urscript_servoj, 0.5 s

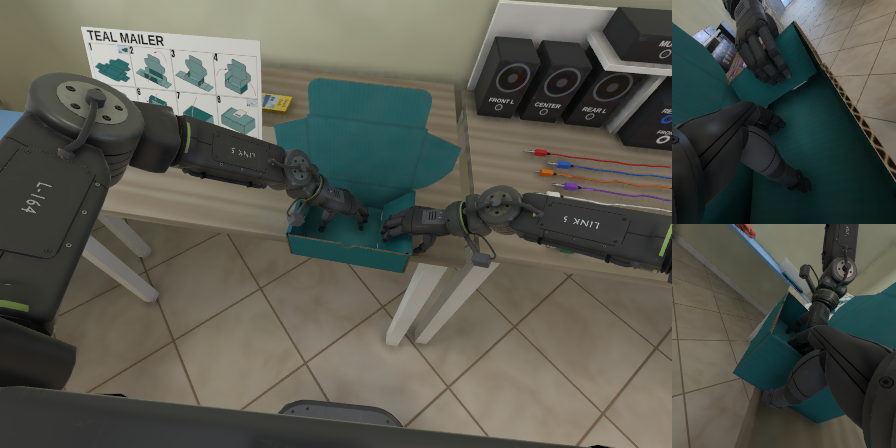R joints 71 49 -104 96 -50 27 109, 465 -100 839, 4 25 -97, 17 95 26, 59, tips 13 7 104, 17 79 106, 3 78 105, -10 76 102, -23 74 92. L joints 89 21 -132 80 -34 19 115, 515 29 813, 0 -2 -100, -18 98 -2, 76, tips 13 7 104, 17 -82 106, 4 -83 104, -11 -84 102, -23 -84 88. Torso joints 739. Base. Head 5 55. Camera 119 6 1398, 57 5 -82, 9 -100 0
servoj([1.2388, 0.8639, -1.8123, 1.6766, -0.8788, 0.4677, 1.8991]) # right
rq_move(67) # right
set_thumb([0.013, 0.007, 0.104]) # right
set_index([0.017, 0.079, 0.106]) # right
set_middle([0.003, 0.078, 0.105]) # right
set_ring([-0.010, 0.076, 0.102]) # right
set_little([-0.023, 0.074, 0.092]) # right
servoj([1.5585, 0.3613, -2.2973, 1.3938, -0.5937, 0.3361, 2.0138]) # left
rq_move(13) # left
set_thumb([0.013, 0.007, 0.104]) # left
set_index([0.017, -0.082, 0.106]) # left
set_middle([0.004, -0.083, 0.104]) # left
set_ring([-0.011, -0.084, 0.102]) # left
set_little([-0.023, -0.084, 0.088]) # left
set_torso([0.739])
set_base([0.000, 0.000, 0.0000])
set_head([0.0915, 0.9679])

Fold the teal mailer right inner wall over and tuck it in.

servoj([1.3849, 0.7126, -1.9475, 1.5614, -0.9624, 0.6028, 2.0776]) # right
rq_move(118) # right
set_thumb([0.013, 0.015, 0.104]) # right
set_index([0.018, 0.069, 0.105]) # right
set_middle([0.003, 0.071, 0.105]) # right
set_ring([-0.010, 0.075, 0.102]) # right
set_little([-0.023, 0.070, 0.092]) # right
servoj([1.5267, 0.3471, -2.2965, 1.3571, -0.5946, 0.3480, 2.0033]) # left
rq_move(21) # left
set_thumb([0.013, 0.003, 0.105]) # left
set_middle([0.004, -0.084, 0.105]) # left
set_ring([-0.011, -0.085, 0.102]) # left
set_little([-0.023, -0.085, 0.088]) # left
set_torso([0.737])
